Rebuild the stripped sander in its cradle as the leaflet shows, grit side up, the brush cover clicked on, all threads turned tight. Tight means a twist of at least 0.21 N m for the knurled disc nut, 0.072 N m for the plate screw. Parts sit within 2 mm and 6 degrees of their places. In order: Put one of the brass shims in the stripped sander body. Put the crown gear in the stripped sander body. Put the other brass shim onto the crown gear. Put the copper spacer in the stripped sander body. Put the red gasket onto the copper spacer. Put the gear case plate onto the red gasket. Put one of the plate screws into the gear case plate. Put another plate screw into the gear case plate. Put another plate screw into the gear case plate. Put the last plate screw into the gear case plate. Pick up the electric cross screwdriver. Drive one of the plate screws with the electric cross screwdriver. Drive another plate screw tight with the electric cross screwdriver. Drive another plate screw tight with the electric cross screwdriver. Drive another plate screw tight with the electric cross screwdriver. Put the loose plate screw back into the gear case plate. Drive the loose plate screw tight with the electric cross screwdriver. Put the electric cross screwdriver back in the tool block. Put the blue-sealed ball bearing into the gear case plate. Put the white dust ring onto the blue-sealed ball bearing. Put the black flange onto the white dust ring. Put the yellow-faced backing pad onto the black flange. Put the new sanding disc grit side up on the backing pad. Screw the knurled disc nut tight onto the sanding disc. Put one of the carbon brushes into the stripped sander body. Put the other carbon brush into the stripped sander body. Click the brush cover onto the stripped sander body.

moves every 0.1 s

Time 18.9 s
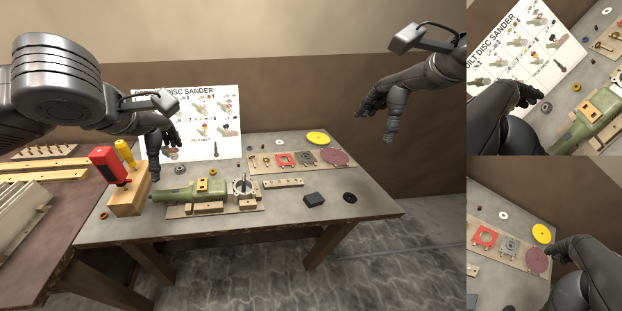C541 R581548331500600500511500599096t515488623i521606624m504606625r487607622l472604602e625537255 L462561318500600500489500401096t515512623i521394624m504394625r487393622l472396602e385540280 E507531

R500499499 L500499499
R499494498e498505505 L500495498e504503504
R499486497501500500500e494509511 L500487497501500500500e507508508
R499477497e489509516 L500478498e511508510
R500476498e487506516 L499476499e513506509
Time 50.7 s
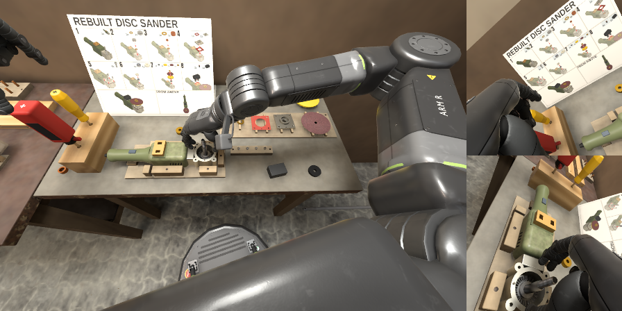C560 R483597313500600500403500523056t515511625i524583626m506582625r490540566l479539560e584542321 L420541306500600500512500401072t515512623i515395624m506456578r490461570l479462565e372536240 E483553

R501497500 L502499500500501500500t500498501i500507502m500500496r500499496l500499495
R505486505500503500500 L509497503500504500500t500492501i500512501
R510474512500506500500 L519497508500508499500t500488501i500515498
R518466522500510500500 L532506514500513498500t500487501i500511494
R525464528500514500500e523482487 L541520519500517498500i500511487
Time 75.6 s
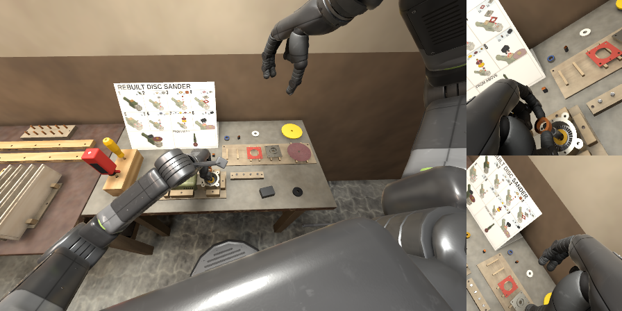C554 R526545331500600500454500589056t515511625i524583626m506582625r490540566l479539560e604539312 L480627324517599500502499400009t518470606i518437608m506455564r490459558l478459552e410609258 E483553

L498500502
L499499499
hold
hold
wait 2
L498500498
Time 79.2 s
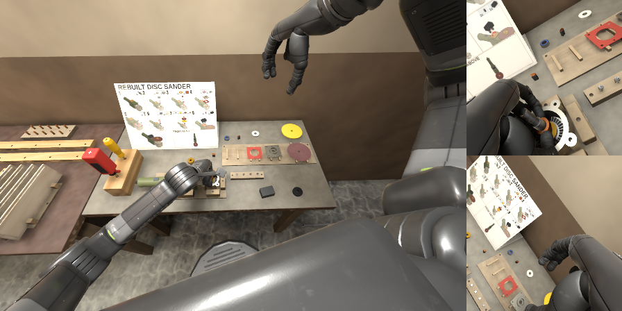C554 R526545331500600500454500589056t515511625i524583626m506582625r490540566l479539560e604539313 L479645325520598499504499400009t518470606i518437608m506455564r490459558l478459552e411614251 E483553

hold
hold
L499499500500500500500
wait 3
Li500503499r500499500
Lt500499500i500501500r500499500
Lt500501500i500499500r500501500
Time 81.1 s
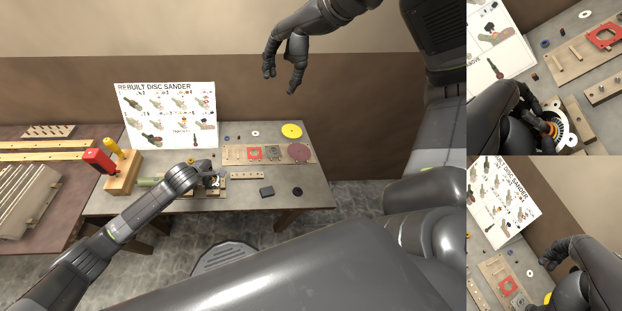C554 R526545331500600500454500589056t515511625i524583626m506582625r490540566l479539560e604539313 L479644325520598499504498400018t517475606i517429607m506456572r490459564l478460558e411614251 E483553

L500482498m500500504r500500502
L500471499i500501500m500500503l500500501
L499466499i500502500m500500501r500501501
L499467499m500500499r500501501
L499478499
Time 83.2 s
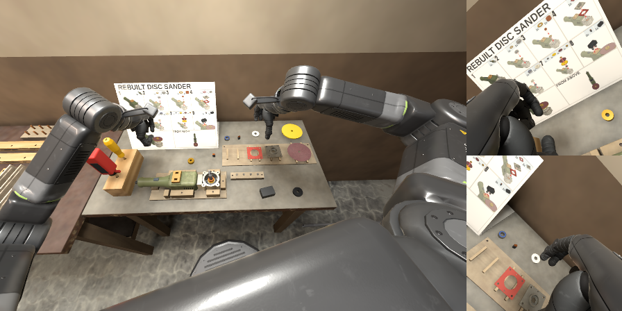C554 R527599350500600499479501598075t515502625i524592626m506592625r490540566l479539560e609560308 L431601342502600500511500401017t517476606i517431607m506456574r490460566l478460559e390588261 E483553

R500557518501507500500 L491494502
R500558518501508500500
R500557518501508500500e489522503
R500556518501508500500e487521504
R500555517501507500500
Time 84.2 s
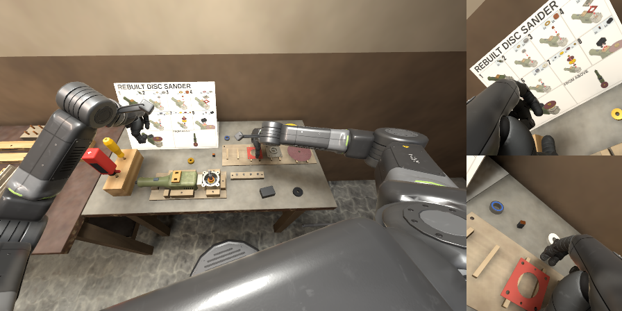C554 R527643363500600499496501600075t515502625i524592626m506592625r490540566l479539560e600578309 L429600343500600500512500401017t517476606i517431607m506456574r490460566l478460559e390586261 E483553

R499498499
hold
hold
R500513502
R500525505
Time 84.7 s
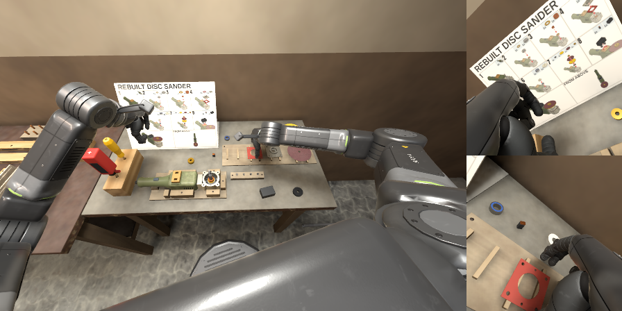C554 R527644364500600500497500600075t515502625i524592626m506592625r490540566l479539560e600579309 L429600343500600500512500401017t517476606i517431607m506456574r490460566l478460559e390587261 E483553

R501529504
R500520502
R500511499
hold
hold
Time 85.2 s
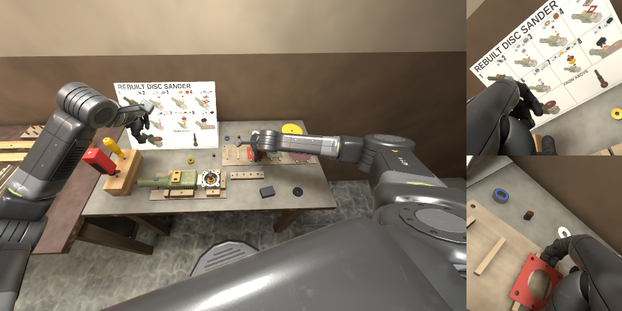C554 R527653365500600499497501600075t515502625i524592626m506592625r490540566l479539560e598583309 L429600343500600500512500401017t517476606i517431607m506456574r490460566l478460559e390587261 E483553

hold
Rt500504500i500497500m500495500
hold
Ri500497500m500495500
Rt500503500i500497500m500495500
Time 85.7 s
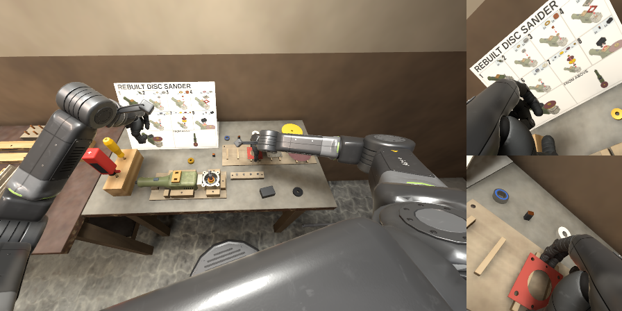C554 R527653365500600499497501600069t515505625i524589626m506588626r490540566l479539560e598583309 L429600343500600500512500401017t517476606i517431607m506456574r490460566l478460559e390587261 E483553

Rt500499500i500497500m500500499
Ri500497500m500501500
Ri500497500m500501500
Rt500499500i500497500
Rt500502500i500501500m500499500
Rt500503500m500498500r500500498l500500498
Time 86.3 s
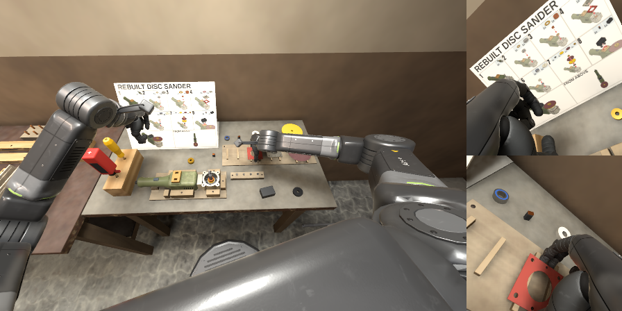C554 R527653365500600500497501600069t515503625i524586626m506588625r490540566l479539560e598583309 L429600343500600500512500401017t517476606i517431607m506456574r490460566l478460559e390587261 E483553

hold
Ri500499500r500500497l500500498
Ri500498500
hold
Rt500502500m500498500l500500499
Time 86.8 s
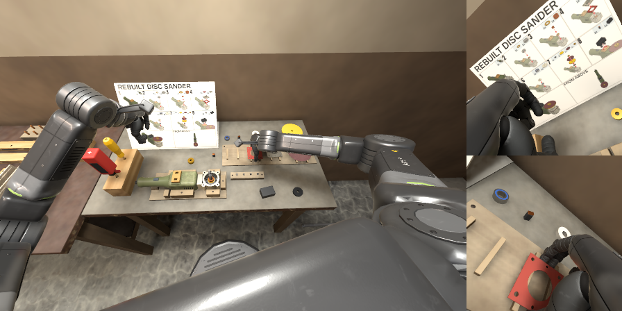C554 R527653365500600500497500600068t515504625i524587626m506587625r490540563l479539557e598583309 L429600343500600500512500401017t517476606i517431607m506456574r490460566l478460559e390587261 E483553

R500498499
R500495499
R499489499t500503500
R494479495e501490504
R488469489
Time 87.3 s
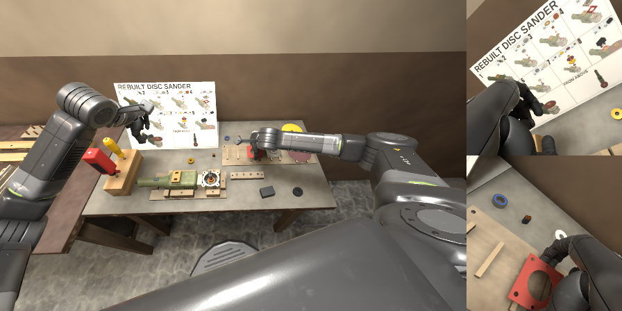C554 R526648364500600500497500600067t515504624i524587626m506587625r490540563l478539556e598582309 L429600343500600500512500401017t517476606i517431607m506456574r490460566l478460559e390587261 E483553

R477462479
R468460472499500500500
R462460467
R460461466e473499518
R459467464e467501519
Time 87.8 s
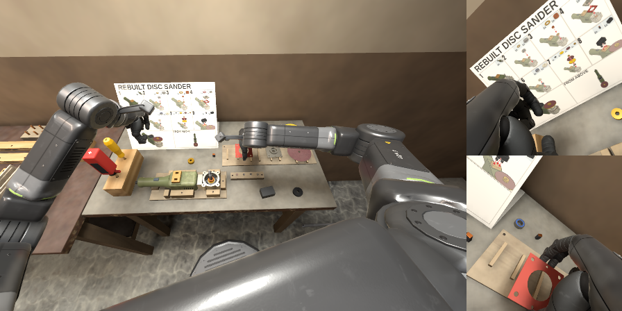C554 R510630351500600499497501600067t515504624i524587626m506587625r490540563l478539556e592580314 L429600343500600500512500401017t517476606i517431607m506456574r490460566l478460559e390586261 E483553

R457471462e459503519
R454478460e453508516
R453484459499500500500e447510514
R453492459e442513509
R454496459e442513506
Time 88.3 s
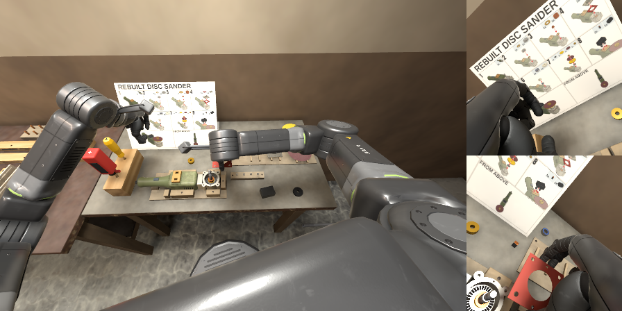C554 R489623332500600498497502600067t515504624i524587626m506587625r490540563l478539556e570583322 L429600343500600500512500401017t517476606i517431607m506456574r490460566l478460559e390587261 E483553

R461501465
R472507474
R486516486499500500500
R495524495
R501528499
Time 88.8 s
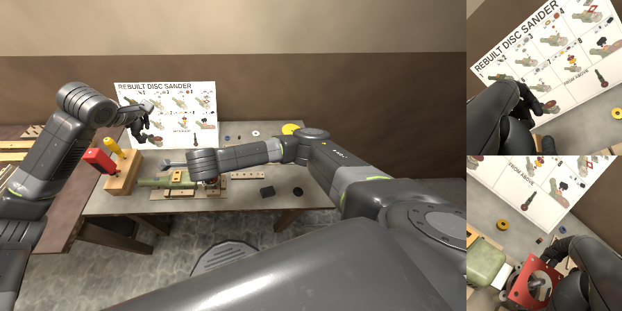C554 R479628324500600498497502600067t515504624i524587626m506587625r490540563l478539556e556589321 L429600343500600500512500401017t517476606i517431607m506456574r490460566l478460559e390587261 E483553

R502526499500500500500
R501516499
hold
hold
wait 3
R502499500
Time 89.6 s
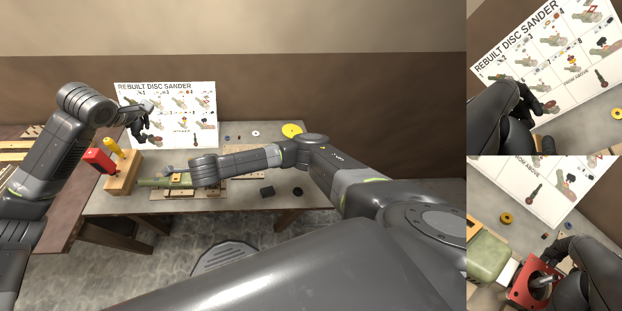C554 R479635324500600498497502600067t515504624i524587626m506587625r490540563l478539556e556592319 L429600343500600500512500401017t517476606i517431607m506456574r490460566l478460559e390587261 E483553

hold
R502499500
hold
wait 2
R501504500
R501510502501499501500e504500499
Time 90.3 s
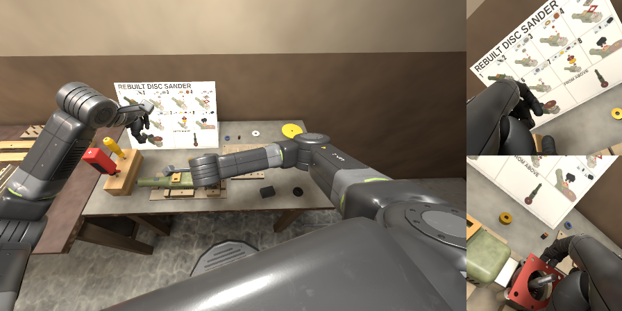C554 R480635324500600498497502600067t515504624i524587626m506587625r490540563l478539556e557592319 L429600343500600500512500401017t517476606i517431607m506456574r490460566l478460559e390587261 E483553

R501515503
R501514503501499502500
R501512501
R501509500
hold
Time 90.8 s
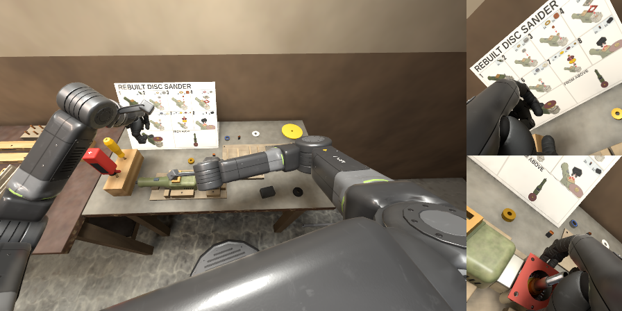C554 R480642325498600499496501600067t515504624i524587626m506587625r490540563l478539556e559594317 L429600343500600500512500401017t517476606i517431607m506456574r490460566l478460559e390587261 E483553

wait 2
Rt500502500
Rt500501500i500499500m500499500
Rt500499500i500501500m500501500
Rt500499500i500502500m500502500
Rt500498500i500503500m500503500
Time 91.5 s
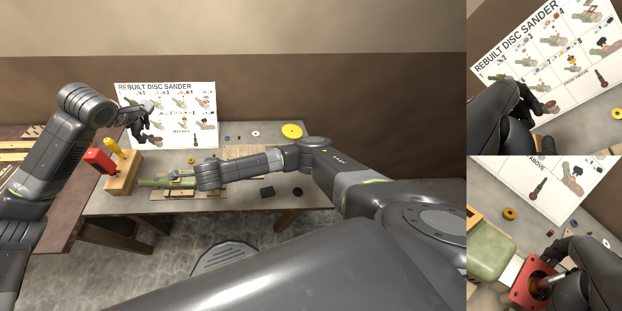C554 R480642325498600499496501600069t515503624i524588626m506588625r490540563l478539556e559594317 L429600343500600500512500401017t517476606i517431607m506456574r490460566l478460559e390587261 E483553

Rt500497500i500503500m500503500
Rt500498500i500503500m500504500r500500501l500500501
Rr500500502l500500502
hold
Rr500500502
Ri500501500l501500501
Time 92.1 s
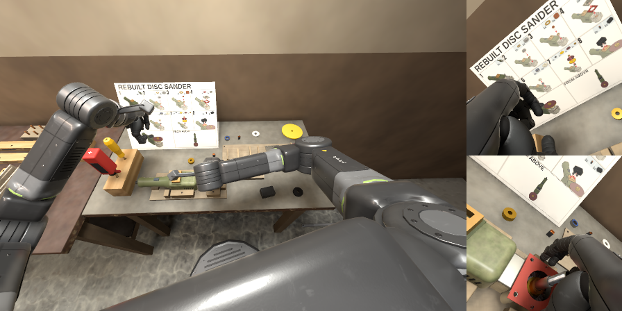C554 R480642325498600499496501600076t515501624i524592626m506592625r490540565l479539559e559594317 L429600343500600500512500401017t517476606i517431607m506456574r490460566l478460559e390587261 E483553

hold
Rr500500501
hold
R505495502t500499500i500501500m500501500
R514486506
R528483515500499500500
R542489523e546481503
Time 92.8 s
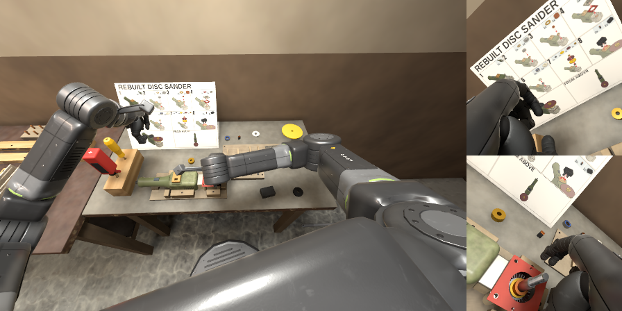C554 R486638329499600499495501600078t515500624i524593626m506593625r490540566l479539559e564592318 L429600343500600500512500401017t517476606i517431607m506456574r490460566l478460559e390587261 E483553

R553496529500499500500e557479498
R557499530500499500500e560478492
R557499531e558478487
R556499530500498499500e554477484
R556499531e551477481
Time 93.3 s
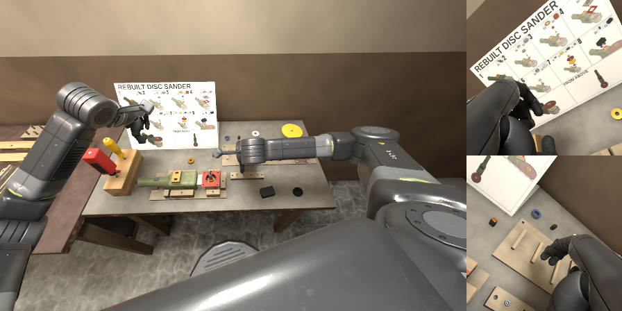C554 R512638344499600498493502600078t515500624i524593626m506593625r490540566l479539559e591581314 L429600343500600500512500401017t517476606i517431607m506456574r490460566l478460559e390587261 E483553

R555498531e547477479
R556498531501499500500e542475478
R556498530
R556498530501498500500
R555499530
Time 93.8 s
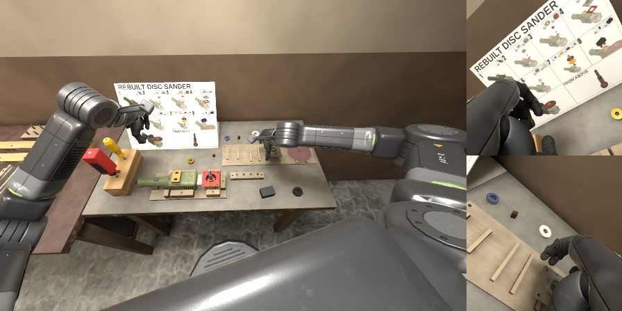C554 R538638358500600499491501600078t515500624i524593626m506593625r490540566l479539559e610570304 L429600343500600500512500401017t517476606i517431607m506456574r490460566l478460559e390587261 E483553

R548503526
R536511519
R520514510
hold
R501501500501499499500
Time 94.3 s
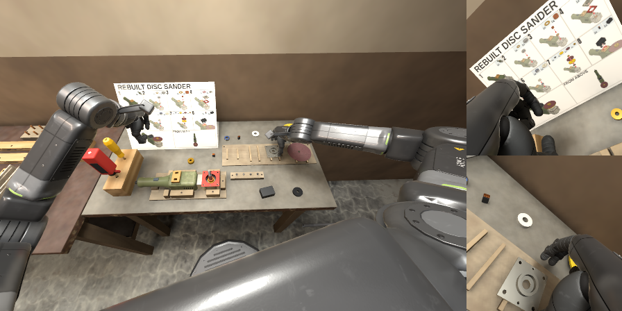C554 R551642366499600499490501600078t515500624i524593626m506593625r490540566l479539559e615567299 L429600343500600500512500401017t517476606i517431607m506456574r490460566l478460559e389587261 E483553

hold
hold
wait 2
R498499499
hold
hold
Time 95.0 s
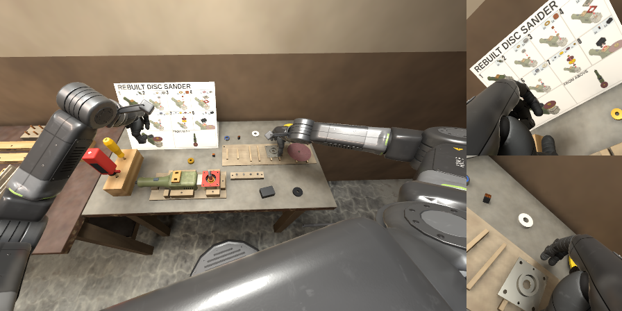C554 R550642366500600500489500599078t515500624i524593626m506593625r490540566l479539559e615567299 L429600343500600500512500401017t517476606i517431607m506456574r490460566l478460559e389587261 E483553

hold
R499512501
R500525503
R500529503
R500520501e494507504
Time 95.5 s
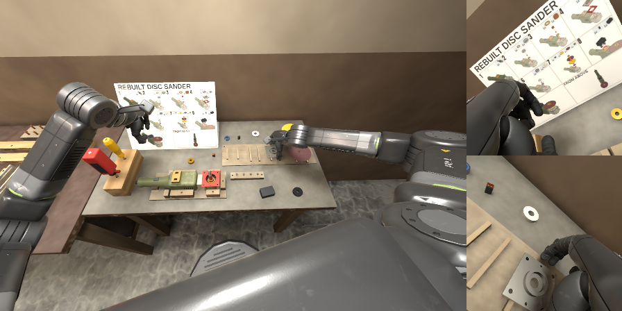C554 R551651367500600499489501599078t515500624i524593626m506593625r490540566l479539559e613571300 L429600343500600500512500401017t517476606i517431607m506456574r490460566l478460559e390587261 E483553

R499510499
hold
R500499499
hold
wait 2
Rt500503500i500499500m500497500
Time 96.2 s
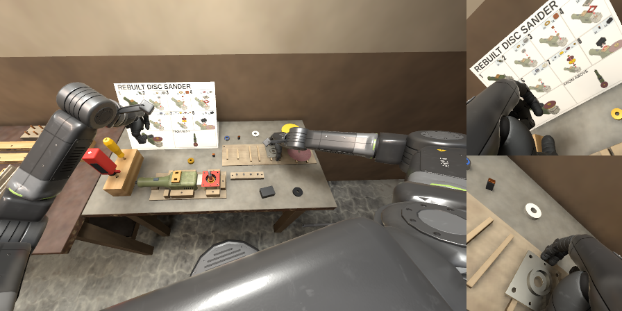C554 R551653367500600500490500599078t515500624i524594626m506593625r490540566l479539559e613571301 L429600343500600500512500401017t517476606i517431607m506456574r490460566l478460559e390587261 E483553

Rt500505500i500496500m500495500
Rt500505500m500495500
Rt500505500i500502500m500495500
Rt500505500m500495500
Rt500501500i500500499m500499500
Rt500505500i500496500m500498499r500500499
Rt500509500i500494500m500496499r500500497l500500497
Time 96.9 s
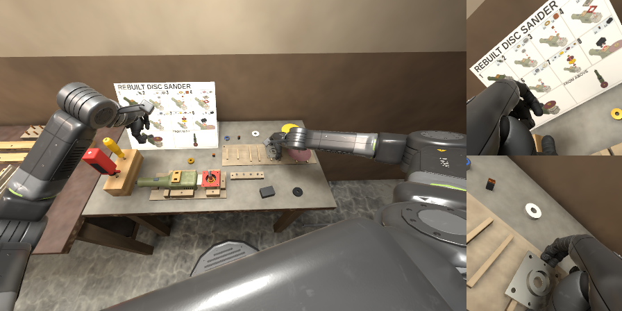C554 R551652367500600500490500599068t515506624i524592625m506588625r490540565l479539559e612571301 L429600343500600500512500401017t517476606i517431607m506456574r490460566l478460559e390587261 E483553

hold
Rt500509500m500493499r500500497
Rt500509500i500497500m500492499r500500497l501501498
Rl501501498
Rr500500497l500501498
hold
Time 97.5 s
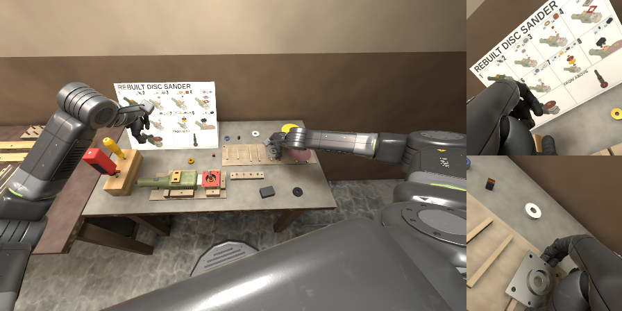C554 R551653367500600500490500599066t515507624i523589625m506588625r491540560l479540554e612571301 L429600343500600500512500401017t517476606i517431607m506456574r490460566l478460559e389587261 E483553

R499496499m500493500r499500497l500500498
R499492499
R496484497r500501498l500501498
R490476493
R480469487
